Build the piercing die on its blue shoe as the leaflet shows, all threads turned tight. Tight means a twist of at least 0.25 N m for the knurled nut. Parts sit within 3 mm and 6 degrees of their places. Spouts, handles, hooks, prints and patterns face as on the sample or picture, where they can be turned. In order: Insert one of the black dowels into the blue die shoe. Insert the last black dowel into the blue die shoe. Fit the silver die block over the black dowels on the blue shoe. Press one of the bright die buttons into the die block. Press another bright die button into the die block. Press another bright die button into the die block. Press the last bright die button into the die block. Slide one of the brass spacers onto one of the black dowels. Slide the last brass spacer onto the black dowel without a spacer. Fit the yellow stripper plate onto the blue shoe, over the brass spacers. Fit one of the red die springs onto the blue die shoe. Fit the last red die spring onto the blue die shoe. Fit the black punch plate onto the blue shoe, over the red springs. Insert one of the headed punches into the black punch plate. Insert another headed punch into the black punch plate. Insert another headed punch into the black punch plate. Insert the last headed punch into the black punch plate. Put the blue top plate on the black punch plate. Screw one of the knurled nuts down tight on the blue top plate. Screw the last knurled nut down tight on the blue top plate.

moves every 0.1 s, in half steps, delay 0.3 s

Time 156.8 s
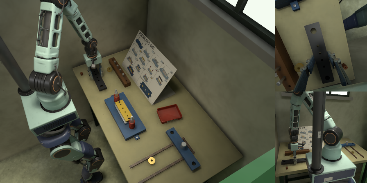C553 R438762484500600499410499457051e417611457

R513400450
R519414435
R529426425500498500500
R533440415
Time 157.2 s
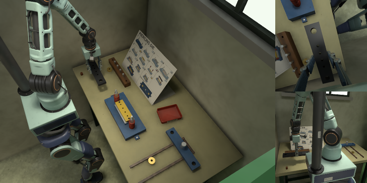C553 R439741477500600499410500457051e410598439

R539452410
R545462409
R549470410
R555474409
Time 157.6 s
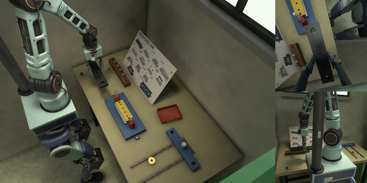C553 R446729459500600500410500456051e410591417

R558476411498498499500
R561476413
R566476417
R572478419
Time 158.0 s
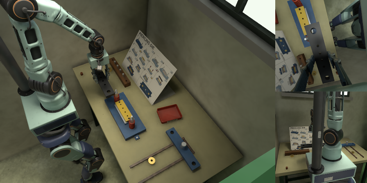C553 R458724440499600500411499455051e409590405

R574482423498500499500
R576486427
R568494438
R553500452
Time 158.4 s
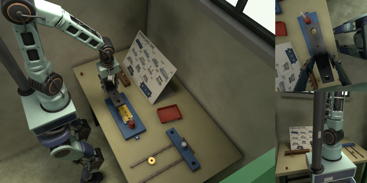C553 R472721422499600501411499455051e412590405

R535508471498498499500
R522512483e530512534
R509510494e518510523
R503504500e507506507
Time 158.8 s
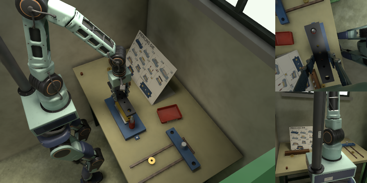C553 R484723411499600501411499454051e421592414

R498498499e503502500
R500494500e500502497
Re500500497
hold
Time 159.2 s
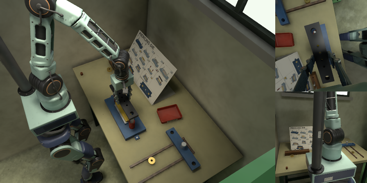C553 R485726410499600500411499454051e424594418

hold
R498500499
R498510499
R498520499498502499500
R501526498
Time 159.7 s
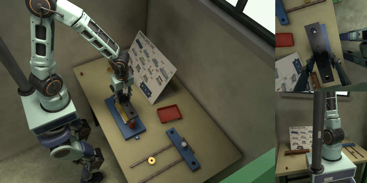C553 R486727411499600500411499454051e425594418

R498532499
R500534500
R500528500
R498530499500500500500
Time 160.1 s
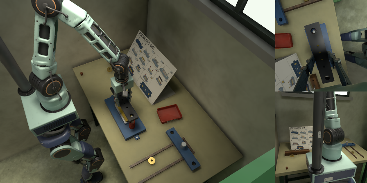C553 R486734410500600499411500455051e431597422

R498512499
R498498499
R500492500
R500496500
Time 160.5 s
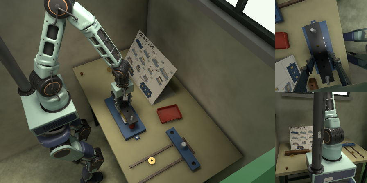C553 R485742410500600500411499454051e437600424

hold
hold
hold
hold
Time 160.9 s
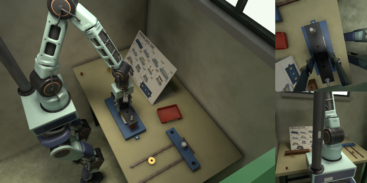C553 R486743410500600500411499454051e438600424

R500502500501500498510
hold
R498502499500500500500
hold
R497500500
hold
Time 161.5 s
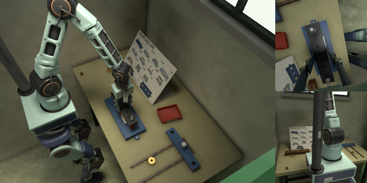C553 R486743410500600500411500454062e438600424

hold
R500488500
R500472500
R499454502
R498442510
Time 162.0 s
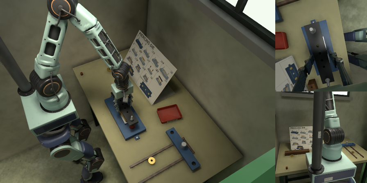C553 R485743410500600500411500454062e437600424

R496436534500504500500
R493436559500506500463
R488454580499506502500e454488499
R485480590499508502500e476498520
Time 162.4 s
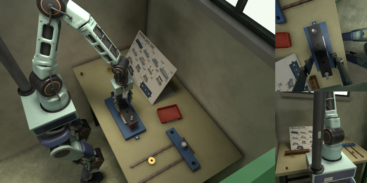C553 R485732412500600500411500455062e426595420

R487498598500508500500e488504531
R488506597502508501500
R487512598502508501500
R486518596502508501500
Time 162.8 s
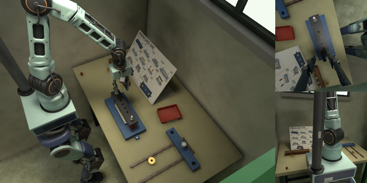C553 R483724430500600499408500460033e419593422

R485520597500508500500
R486520596501508498500
R485522597503508500500e496524558
R485522597502506501500e495528560
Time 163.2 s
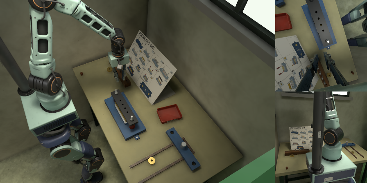C553 R480727451500600499406500466025e419597433

R488522597502506501500e497530557
R489524595503508500500e495532555
R487526591503508500500
R487530591503508500500
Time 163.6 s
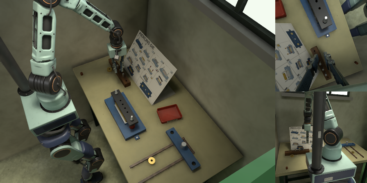C553 R476732473500600499404500471025e418603447

R490532576501506498500
R492530556500504500500
R495528535
R498526516503502500500
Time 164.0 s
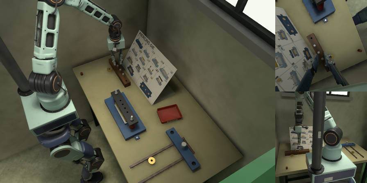C553 R474737491500600499403500476025e417610456

R498520506
R500512500
R500506500
R500504500
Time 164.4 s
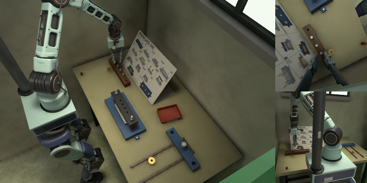C553 R473744500500600499402500479025e418616463

hold
hold
hold
R500510500
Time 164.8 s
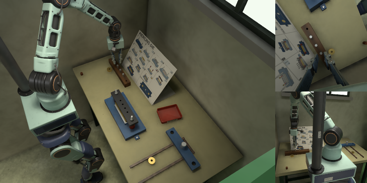C553 R473746500500600500402500479025e419616463

R501522498
R501528498
R500526500e505516513
R500520500e504514512
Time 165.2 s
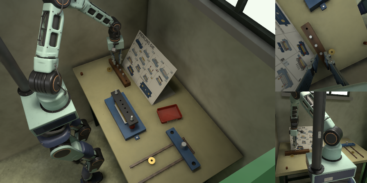C553 R473748499500600500402500479025e420617464

R500514500e504508508
R500508500e503504502
Re502504501
hold
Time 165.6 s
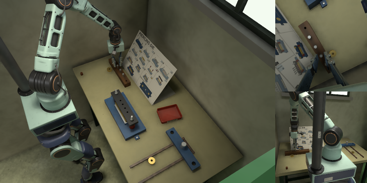C553 R473753499500600500402500479025e421620466

R500500500500500500475
R500500500
hold
hold
hold
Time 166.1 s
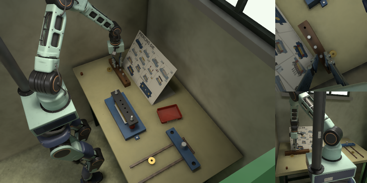C553 R473753499500600500402500479023e421620467

hold
hold
hold
R500486500
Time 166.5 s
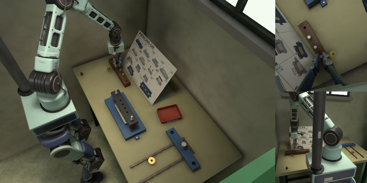C553 R473753499500600500402500479012e421620467

R500472500
R500452500
R503436495
R512426476
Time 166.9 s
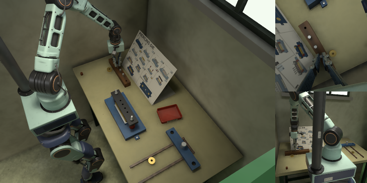C553 R473750499500600500402500479012e420618465

R521422453e491458454
R526432432e497460449
R530446419499500502500e505462447
R530462409e508468447
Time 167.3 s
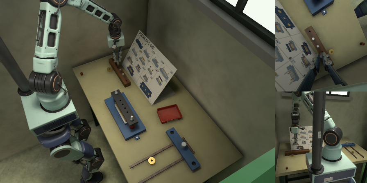C553 R475735494500600500402500479012e417610457

R528470405e507470449
R522476403e505474447
R519478401e502474448
R513482399
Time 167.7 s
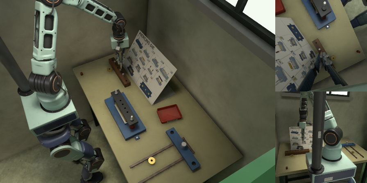C553 R481725475500600500402500479012e418602444

R508484398
R503484399
R497486397
R491490398
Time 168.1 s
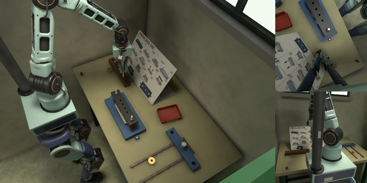C553 R485721453500600500402500479012e419596431

R489494401
R487500415
R486506434
R490514459
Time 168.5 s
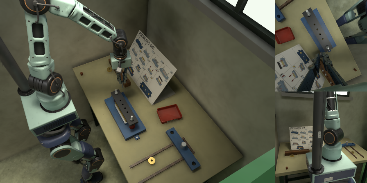C553 R483718430500600501402500479012e417592417

R496520478
R499520492
R498514499
R500506500
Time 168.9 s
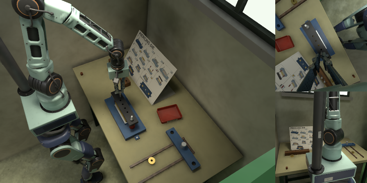C553 R481721420500600500402500479012e417592414

R500504500
hold
hold
hold
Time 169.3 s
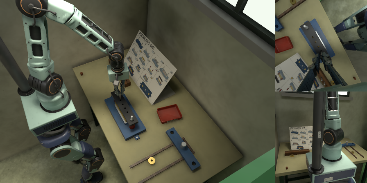C553 R481723420500600500402500479012e418592416

R500506500
R500512500e506504519
R500514500
R502514501
R501512498
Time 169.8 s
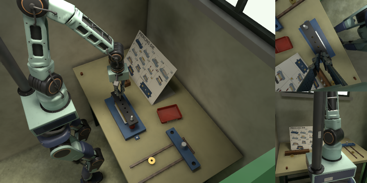C553 R481725419500600500402499479012e419593418

R500510500
R499508502
R500510500
hold
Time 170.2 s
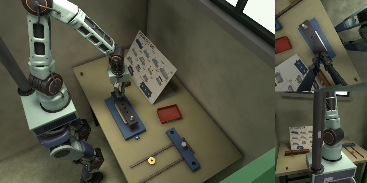C553 R481727420500600500402499479012e421593420

hold
hold
R500508500
R500518500
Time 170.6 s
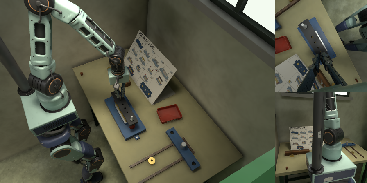C553 R481729420500600500402500479012e422594421

R500530500
R500538500
R500536500
R500532500
R500522500
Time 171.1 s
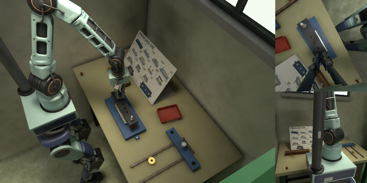C553 R481733420500600500402500479012e426596425

R500516500
R500510500
R500508500
hold
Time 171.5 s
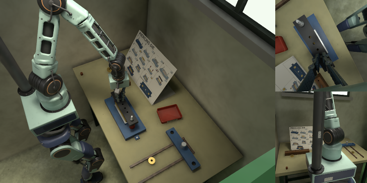C553 R481739420500600500402499479012e430598428

hold
R500504500
R500500500500500500510
hold
hold
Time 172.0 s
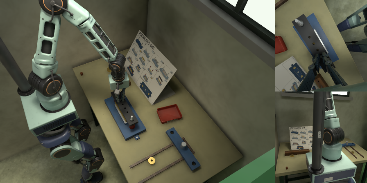C553 R481739419500600500402500479012e430598428

hold
hold
hold
R500486500
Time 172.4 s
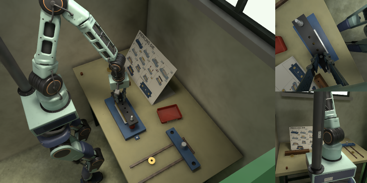C553 R481739419500600500402499479022e430598427

R500470503
R498454513
R496444527500500500503
R492446556
R487458581e461492497
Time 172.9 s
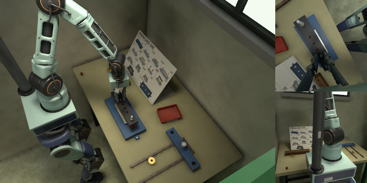C553 R481735420500600500402500479022e425595424

R487476598e475500519
R484494606e488508538
R484508606
R485516604
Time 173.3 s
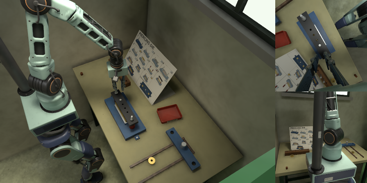C553 R479724434500600500402500479025e416593423

R486520603
R486522603
R486522603e495528563
R485522602e493532561
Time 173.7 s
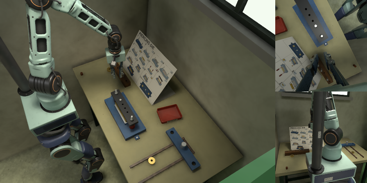C553 R475726457500600499402500479025e416597435

R485522602e496534558
R485524604e497536559
R487528601e497540559
R487532598e498544558
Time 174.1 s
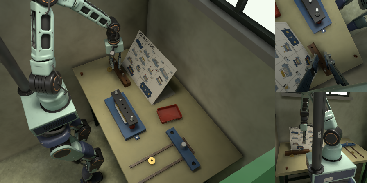C553 R472731480500600499402499479025e414604449

R488534580e501540547
R491532562e502536538
R497530539e503526527
R499526519e506518516
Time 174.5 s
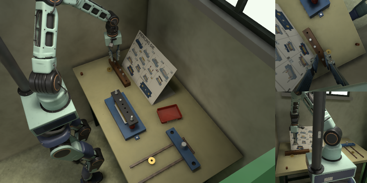C553 R469738502500600499402499479025e414614462

R500520507e504510508
R500514503
R500506500
R500502500
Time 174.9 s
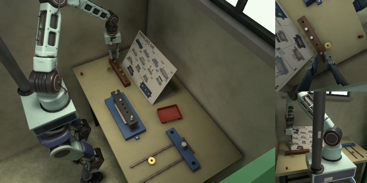C553 R468744509500600499402500479025e415619467

hold
hold
R501512498
R501524498
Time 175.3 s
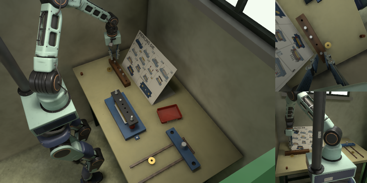C553 R468745509500600500402500479025e415619467

R500528500
R498526499500498500500
R498522499
R500516500
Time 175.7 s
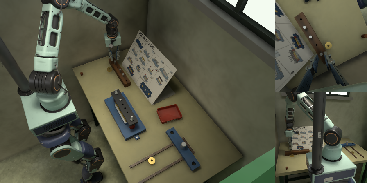C553 R468750509500600499402500479025e416621469

R500508500
R500504500
hold
hold
